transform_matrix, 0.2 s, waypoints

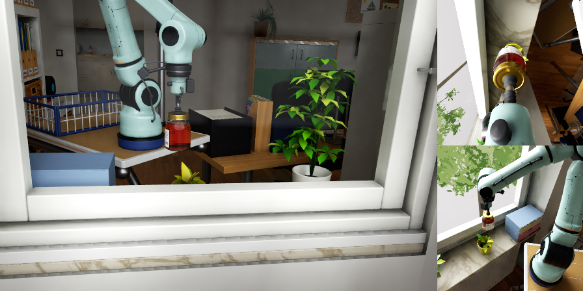R 602 -240 1165, 0 0 -100, -91 41 0, 0. Camera 1271 -988 1362, -56 78 -27, 81 59 4
matrix: -0.405 -0.914 0.004 0.602 -0.914 0.405 0.005 -0.240 -0.006 -0.002 -1.000 1.165; gripper: 0.000

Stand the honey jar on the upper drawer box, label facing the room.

matrix: -0.506 -0.862 0.000 0.563 -0.862 0.506 -0.003 -0.276 0.003 -0.002 -1.000 1.174
